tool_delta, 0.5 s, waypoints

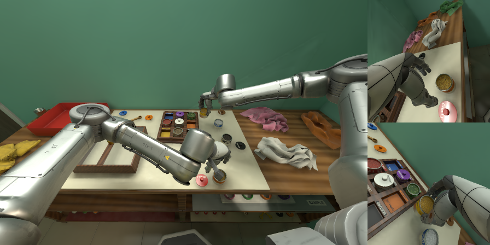R 125 435 590, 0 100 0, -36 0 93, 47, tips 14 20 134, 26 83 136, 7 83 135, -11 47 60. L 135 472 260, 0 100 1, -81 0 -58, 71, tips 11 -7 134, 26 -95 136, 7 -94 135, -11 -43 71. Base. Camera 564, 0 67 74, 100 0 0

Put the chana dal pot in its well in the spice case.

R632495486500501473485t500517497i499491498m500492498r500499500 L529500508500501500499t500499500i500500500m500500500r500500500 B500500500
